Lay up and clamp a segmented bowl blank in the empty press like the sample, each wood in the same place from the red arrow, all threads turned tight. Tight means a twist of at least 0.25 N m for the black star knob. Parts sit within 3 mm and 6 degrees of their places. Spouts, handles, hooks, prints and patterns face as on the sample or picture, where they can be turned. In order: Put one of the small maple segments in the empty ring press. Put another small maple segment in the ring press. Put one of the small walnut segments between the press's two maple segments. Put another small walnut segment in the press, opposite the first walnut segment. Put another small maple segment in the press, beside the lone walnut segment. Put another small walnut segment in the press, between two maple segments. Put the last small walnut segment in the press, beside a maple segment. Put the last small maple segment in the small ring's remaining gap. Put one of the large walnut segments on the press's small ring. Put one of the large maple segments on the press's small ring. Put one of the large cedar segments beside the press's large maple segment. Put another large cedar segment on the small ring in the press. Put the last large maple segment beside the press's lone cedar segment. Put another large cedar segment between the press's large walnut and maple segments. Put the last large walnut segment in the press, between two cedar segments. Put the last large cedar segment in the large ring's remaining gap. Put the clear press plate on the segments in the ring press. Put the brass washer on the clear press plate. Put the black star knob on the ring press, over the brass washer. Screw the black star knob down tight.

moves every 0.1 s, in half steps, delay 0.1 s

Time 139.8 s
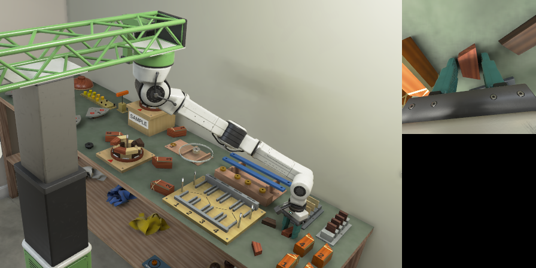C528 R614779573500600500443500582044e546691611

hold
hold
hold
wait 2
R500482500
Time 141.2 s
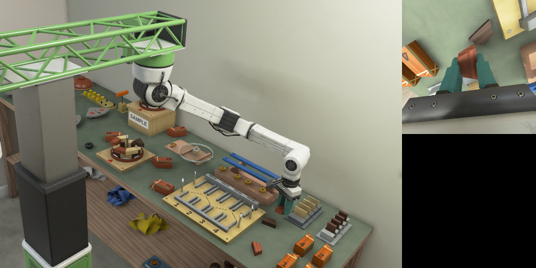C528 R605757582501600500450500587029e540687636

R416494575499514503500e428508586
R416498575499512503500e422508580
R416500575498512501500e418506575
R416498575500512500500e413500572
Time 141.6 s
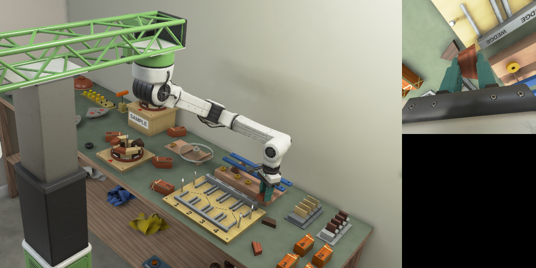C528 R586754600500600500460500591029e524689655

R417498577501514502500e410498564
R417498577499514503500e407492559
R416498575499512503500e405488556
R416498575500512500500e401484551
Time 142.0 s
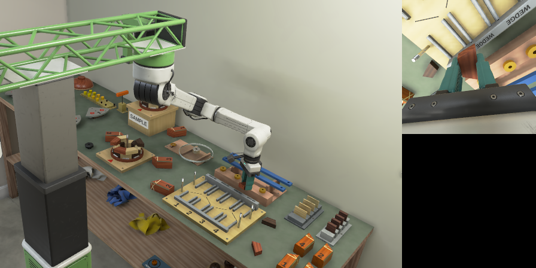C528 R570754614501600500468500595029e505688669

R418498575500512500500e398480546
R418496575501512502500e396476540
R417496574501514502500e396472532
R416498572500514500500e393466527
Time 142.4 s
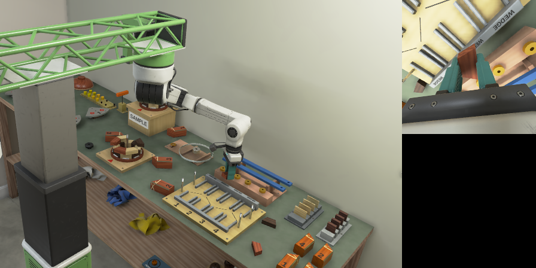C528 R550753632501600500477500597029e483684679

R415498570498512501500
R412496570499512503500
R411496568501512502500
R412498565500512500500e392454499
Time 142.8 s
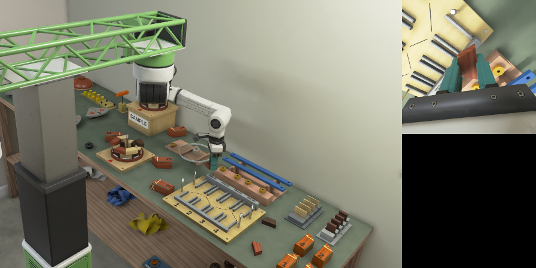C528 R532753647500600500487500599029e460677684

R409498562500512500500
R408496563500512500500
R406496562500512500500
R407496559500512500500
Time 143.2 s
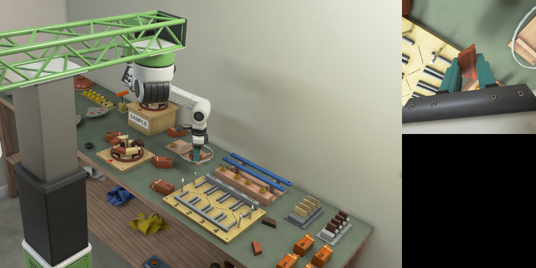C528 R513752661500600500496500600029e437667682

R407498559501512502500
R405498560501514502500e411480452
R405496560500514500500e414486445
R406496557500512500500e425482447
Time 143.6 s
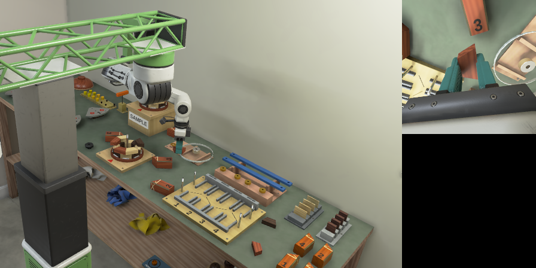C528 R493752673500600500505500600029e417660673

R407496559500512500500e432494443
R407498559500512500500e436496442
R405498560500512500500
R405498560501514502500
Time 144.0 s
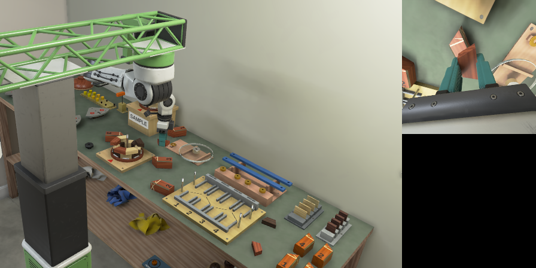C528 R473751686500600500514500599029e401658661

R406498557501514502500
R406500557500512500500
R409502558500512500500e481494476
R417508552500512500500e485496481
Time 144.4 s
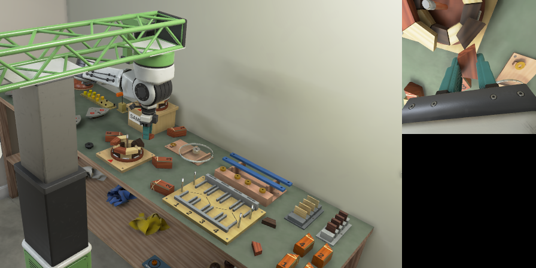C528 R452751699500600500523500597029e394655654

R428514544503510501500
R451520531503508501500
R474520518500506500500
R488516508
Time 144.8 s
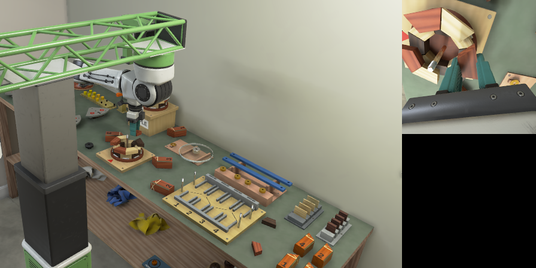C528 R437754708500600500531500595029e392656651

hold
hold
hold
R502510499
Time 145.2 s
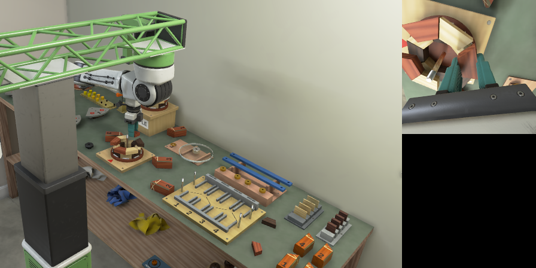C528 R436756709500600500532500595029e393658651

R503520501
R502528499500502500500
R501528497
R499524496
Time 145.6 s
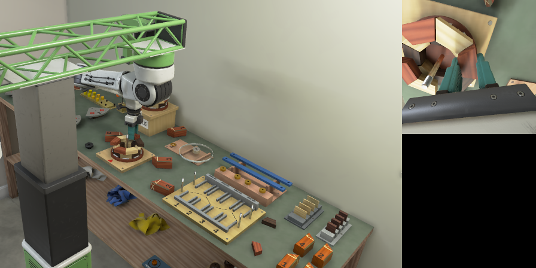C528 R436760709500600500532500595029e393660651

R499516498500500500515
R499508498
R499504498
hold
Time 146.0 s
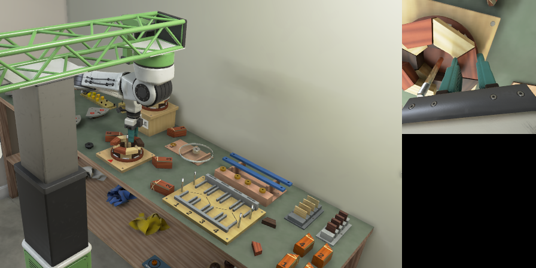C528 R436764709500600500532500595029e394663651

hold
hold
hold
hold
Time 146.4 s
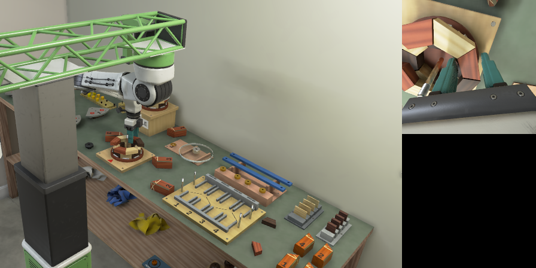C528 R436764709500600500532500595044e394663651

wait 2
R500480500
R505462497e494468502
R531454481
R562458463
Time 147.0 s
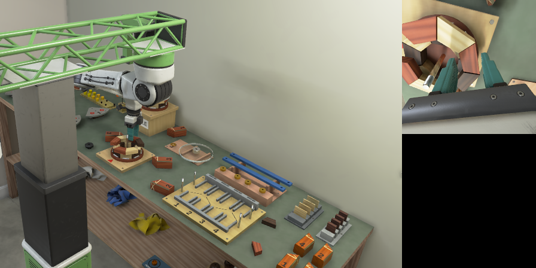C528 R437759708500600500532500595044e393660651

R584470450500502500500
R592484444
R597496440500502500500e528500534
R599500439500502500500
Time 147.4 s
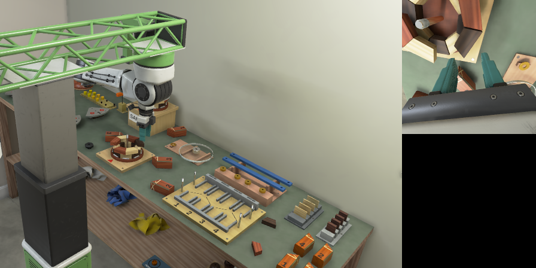C528 R455753697500600500533500594044e394656654

R597502441500504500500
R596502439
R597502441
R597500441500502500500e559526547
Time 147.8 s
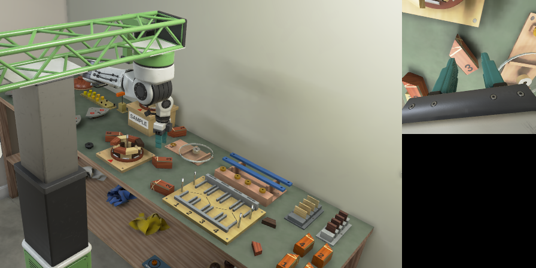C528 R475754684500600500535500594044e402659662

R597500441e570528549
R597500441500502500500e576532547
R596502439
R596502439499504498500
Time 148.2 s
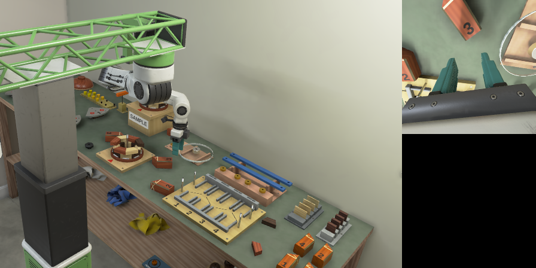C528 R496754672500600501537499593044e417665672

R595502437
R594500436500502500500
R595500433500502500500
R592502432500502500500e612536518
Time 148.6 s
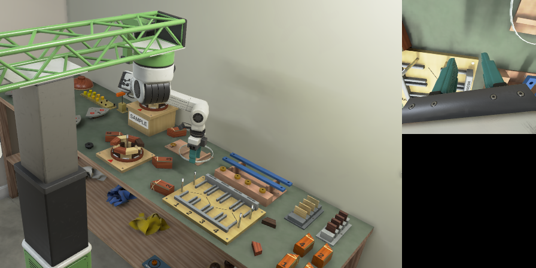C528 R517754658500600500538500592044e436675679

R590502429500502500500
R588500427500504500500
R584500425
R583502423
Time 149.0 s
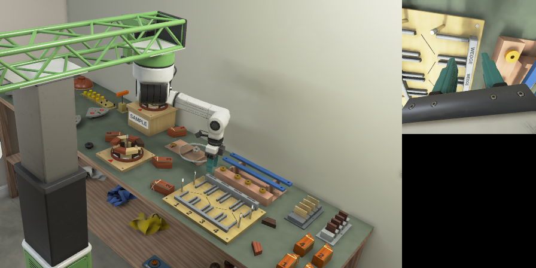C528 R536755643500600500540500592044e461682681

R584502421499502498500e612526476
R585502422e612520472
R583500423500502500500
R582500422500504500500
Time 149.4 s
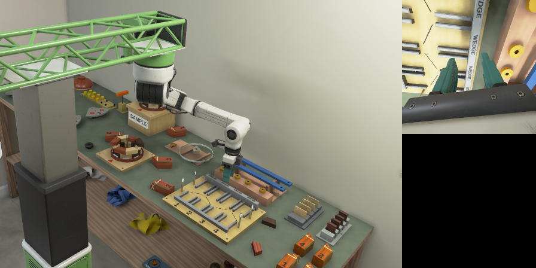C528 R551755628500600500541500591044e485688677

R582500422
R582502422
R583502423502502499500e597500441
R583502423e595494437
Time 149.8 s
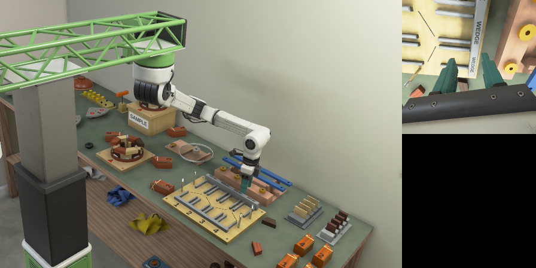C528 R569756612499600500543500590044e507692666

R583506423499502498500e589494432
R582512425499504498500e581496427
R573520433e567498428
R559530445e550502434
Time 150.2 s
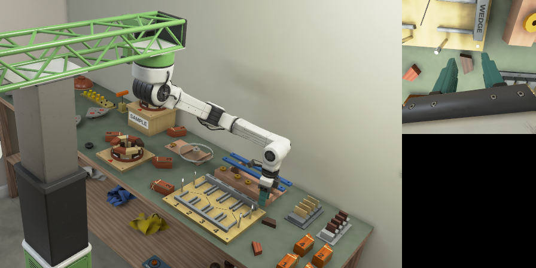C528 R589758593499600500545500589044e527691651

R540534466
R520534484501502497500
R508520497
hold
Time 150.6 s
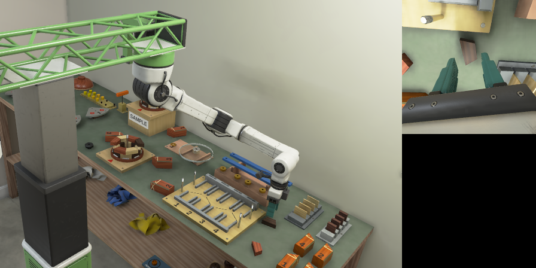C528 R596765587500600500545500589044e534692640

R500500500
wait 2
R500514500
R500532500
R500548500
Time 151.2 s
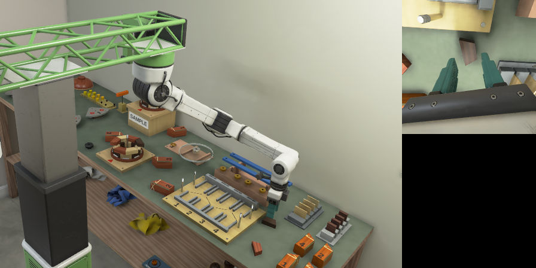C528 R596766587500600500546500589044e534692640

R498554501
R498546501
R500532500
R500514500
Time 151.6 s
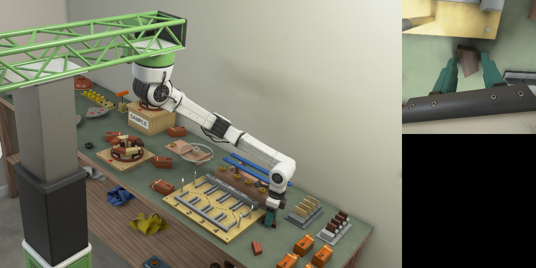C528 R596776587500600500546500589044e533697636

R499504498
hold
R500500500500500500476
hold
R500500500
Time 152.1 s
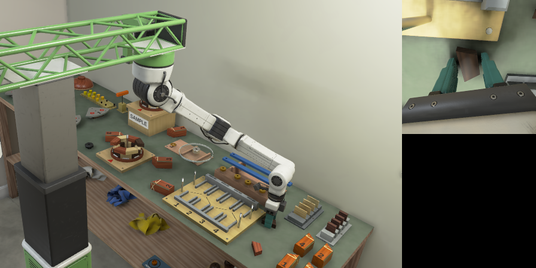C528 R596779587500600500546500589044e533698635

hold
hold
hold
hold
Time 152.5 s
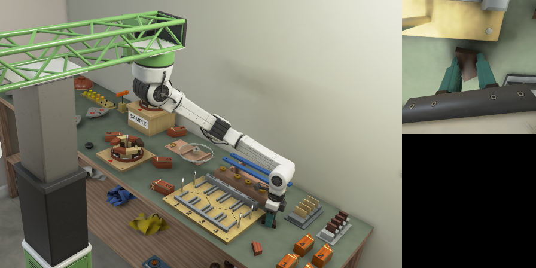C528 R596779587500600500546500589029e533698635

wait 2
Re493510497
Re488520493
R499496498e485520493
R500478500
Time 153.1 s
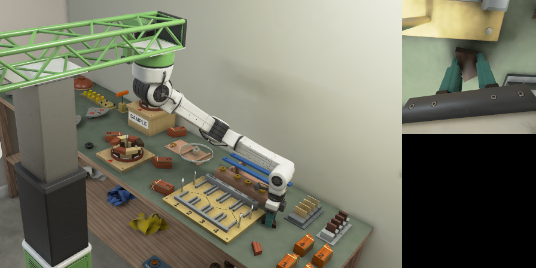C528 R596779587500600500546500589029e531700635

R498456501500502500500
R493426505500504500500
R484406509500506500500
R466400518498508501500e491464557
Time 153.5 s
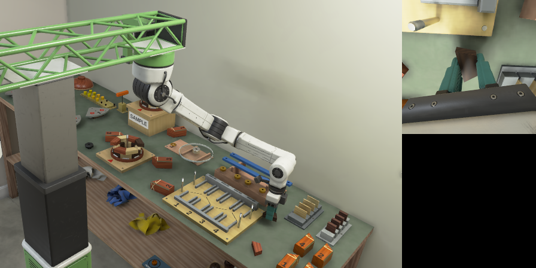C528 R595767587501600500547500588029e530699637

R447412532498510501500e479466568
R425434542501510502500e455482572
R409458551501510502500e434498570
R401480553499510503500e418506568
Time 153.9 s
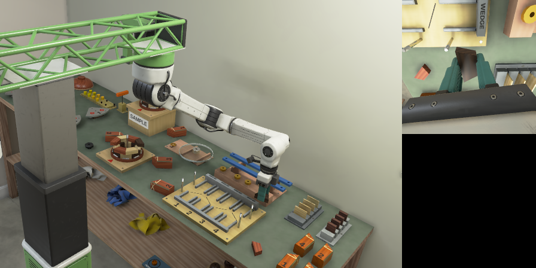C528 R582750594501600500553499585029e525693651

R398494556499510503500e409508562
R398500556499510503500e404506558
R396502557501510502500e399500555
R396504557501510502500e395494552
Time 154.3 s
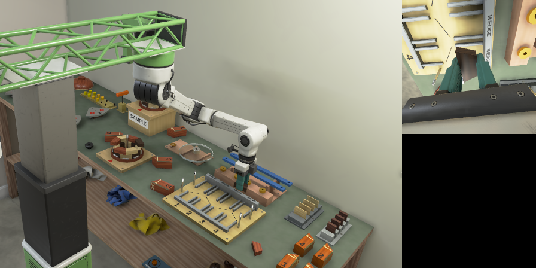C528 R561749606501600500559500580029e506694665

R396502557499510503500e390488549
R398502556499510503500e385482545
R398502556500510500500e381472538
R398502556500510500500
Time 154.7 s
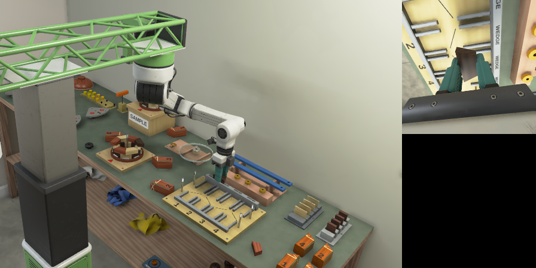C528 R539749618501600500565500576029e483692675

R397502558499508503500
R399500557499508503500e366462509
R398500556498510501500e360458497
R398500556500510500500
